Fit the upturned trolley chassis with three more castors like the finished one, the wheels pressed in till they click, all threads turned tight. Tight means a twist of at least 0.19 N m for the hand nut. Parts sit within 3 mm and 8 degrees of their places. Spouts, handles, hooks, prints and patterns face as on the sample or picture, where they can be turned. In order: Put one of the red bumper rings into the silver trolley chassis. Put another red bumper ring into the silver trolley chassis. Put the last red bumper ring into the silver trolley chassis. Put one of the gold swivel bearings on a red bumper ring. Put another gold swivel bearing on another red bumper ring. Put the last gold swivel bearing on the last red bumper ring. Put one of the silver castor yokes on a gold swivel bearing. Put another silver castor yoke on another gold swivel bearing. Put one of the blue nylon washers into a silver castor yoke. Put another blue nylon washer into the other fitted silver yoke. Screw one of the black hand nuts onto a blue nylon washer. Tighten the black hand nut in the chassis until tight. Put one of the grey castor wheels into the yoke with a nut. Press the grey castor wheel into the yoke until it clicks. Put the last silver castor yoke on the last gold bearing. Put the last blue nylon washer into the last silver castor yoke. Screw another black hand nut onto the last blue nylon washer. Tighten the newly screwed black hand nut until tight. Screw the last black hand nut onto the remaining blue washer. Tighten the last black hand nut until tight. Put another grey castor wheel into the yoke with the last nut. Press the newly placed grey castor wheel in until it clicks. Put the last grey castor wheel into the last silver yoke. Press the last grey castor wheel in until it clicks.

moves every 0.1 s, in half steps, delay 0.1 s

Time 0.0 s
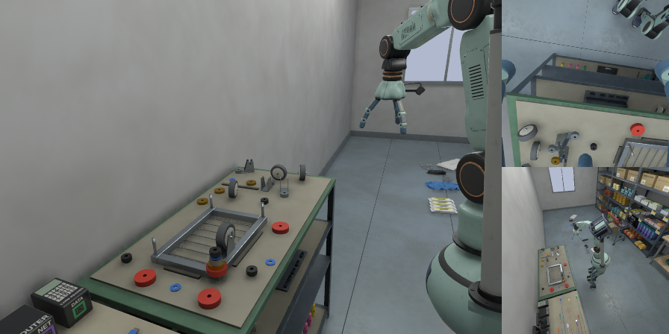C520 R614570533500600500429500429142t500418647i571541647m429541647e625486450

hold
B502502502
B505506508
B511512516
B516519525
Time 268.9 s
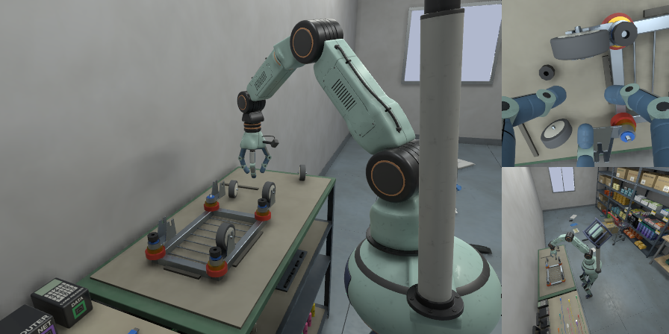C520 R499608536500600500410500457045t500470646i526515647m474515646e541501474

B499470500
B499474500
B499478500
B499482501
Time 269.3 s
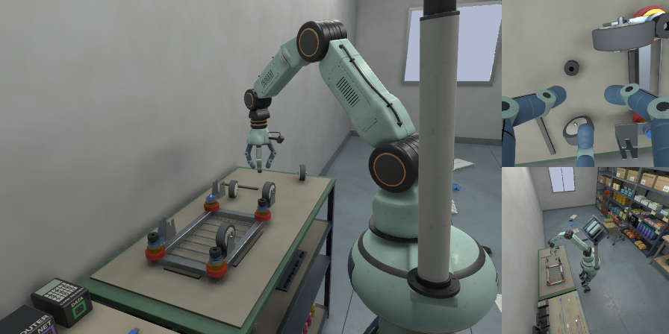C520 R505608548500600500410500457045t500470646i526515647m474515646e546501486

B500487501
B500492500
hold
hold
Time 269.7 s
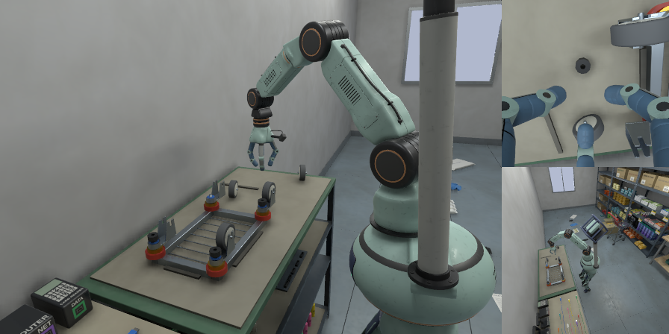C520 R506608553500600500410500457045t500470646i526515647m474515646e549501491

R500502497
R500520500
R501538504
R501554504
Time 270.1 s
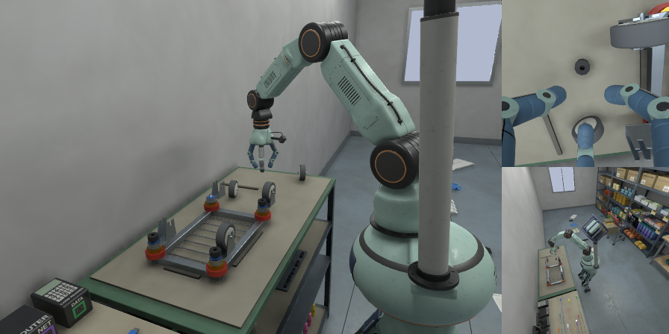C520 R506611552500600500410500457045t500470646i526515647m474515646e549502492

R501560501
R503564500
R501564501
R503564503
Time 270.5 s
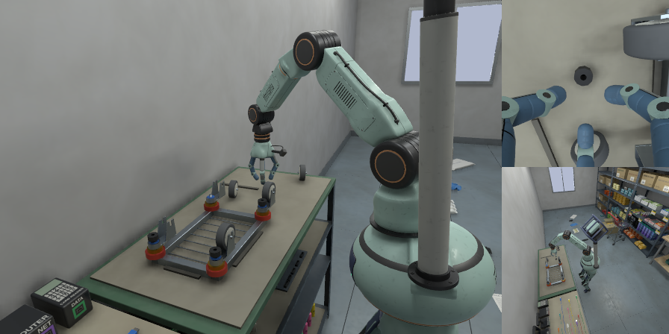C520 R507624553500600499410500457045t500470646i526515647m474515646e546507496

R501566501
R501566501
R500560500
R500544500
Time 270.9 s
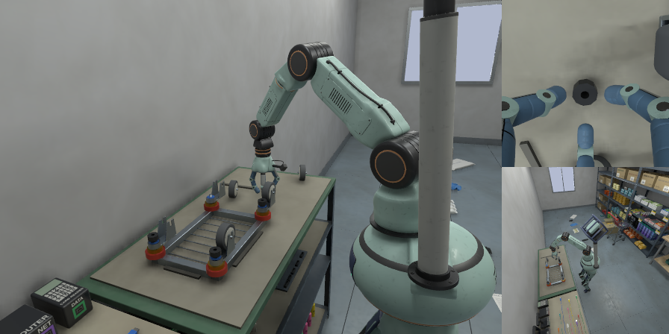C520 R507638553500600499410500457045t500470646i526515647m474515646e542514501

R500528500
R500516500
R500510500
hold
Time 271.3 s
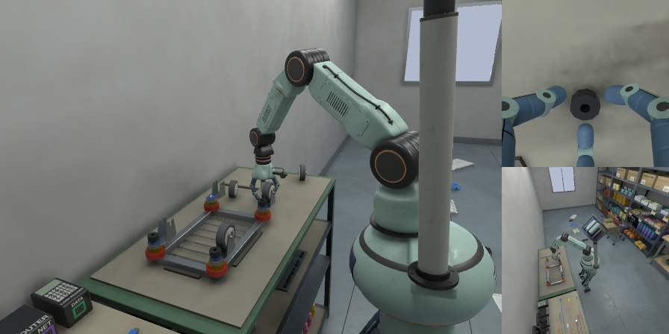C520 R507644553500600500410500457045t500470646i526515647m474515646e540519504

hold
hold
Rt500511500i489494500m510494500
hold
Rt500511500m510494500
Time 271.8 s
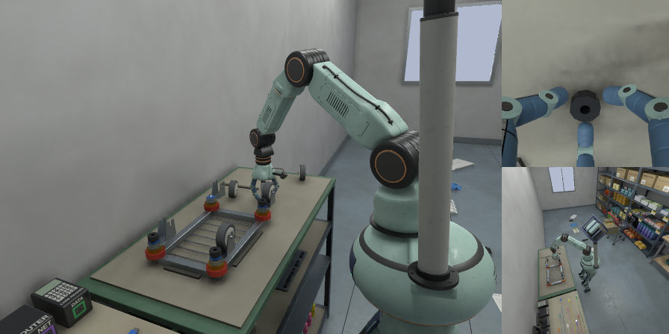C520 R507644553500600500410500457035t500475646i522513647m478513647e540519504

Rt500502499i496498498m504498498
Rt500505497i491495495m508495495
Rt500509495i486492492m513492492
hold
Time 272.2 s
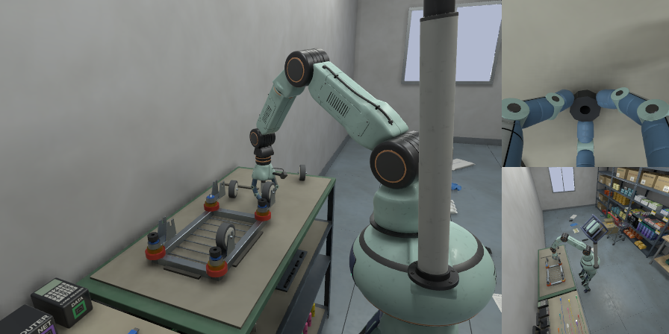C520 R507644553500600500410500457027t500478646i518510646m481511646e540519504

Ri488493494m512493494
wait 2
R500480500
R500456500
R500428500
